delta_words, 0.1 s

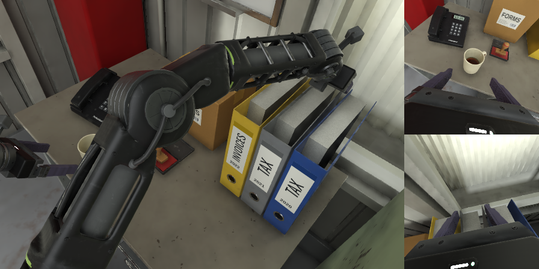R 364 469 607, 52 66 55, 73 0 -69, 72. L -350 660 470, 38 75 54, 82 0 -57, 106. Camera 1486, 4 75 65, 100 -5 0

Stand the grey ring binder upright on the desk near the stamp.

R left 8 down 3 near 10 tipnear 2 tipleft 1
